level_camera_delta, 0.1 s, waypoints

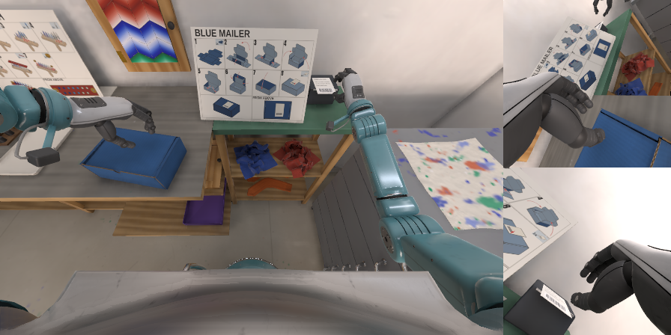R 302 346 561, -2 52 85, -2 -86 52, 30, tips 15 24 124, 21 69 125, 4 69 125. L -275 305 288, 0 98 19, -63 15 -76, 40, tips 15 -19 124, 21 -74 125, 4 -74 126. Base. Head 0 57. Camera 480, 0 84 54, 100 0 0

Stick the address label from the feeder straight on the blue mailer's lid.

R500532515501502500501t500500500i500499500m500500500 L500499500500500500501t500500500i500500500m500500500 B500500500 E504496
